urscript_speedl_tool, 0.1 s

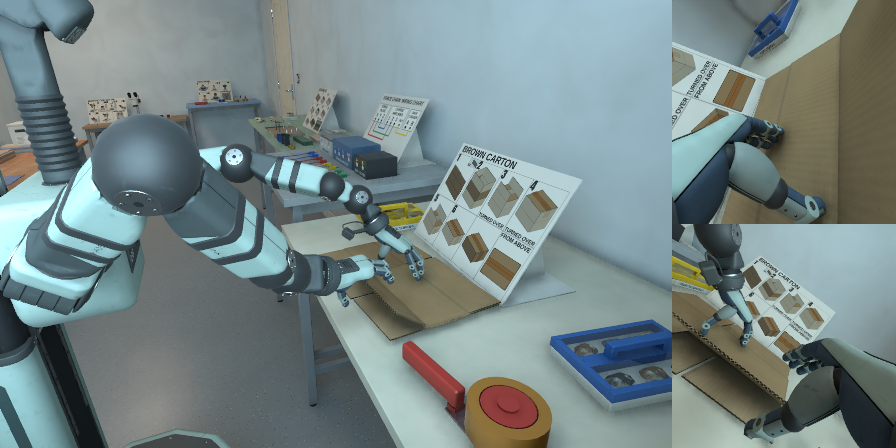R 34 403 658, 27 86 42, 82 -44 37, 78, tips 13 -4 104, 18 86 105, 4 87 105, -11 87 102. L 127 479 844, 2 100 -2, -92 3 38, 81, tips 14 7 102, 18 -89 104, 4 -90 105, -11 -90 102. Base. Camera 1282, -2 38 93, 100 5 0

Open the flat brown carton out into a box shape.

speedl(in_tool([-0.003, 0.009, 0.019, -0.10, 0.03, -0.01]), a=5) # right
rq_move(73) # right
set_thumb([0.001, 0.041, 0.000]) # right
set_index([-0.001, -0.036, -0.002]) # right
set_middle([0.000, -0.033, 0.000]) # right
set_ring([0.000, -0.036, 0.001]) # right
speedl(in_tool([0.000, 0.000, 0.000, 0.00, 0.00, 0.00]), a=5) # left
rq_move(39) # left
set_thumb([0.000, 0.000, 0.000]) # left
set_index([0.000, 0.000, 0.000]) # left
set_middle([0.000, 0.000, 0.000]) # left
set_ring([0.000, 0.000, 0.000]) # left
set_base([0.000, 0.000, 0.00])
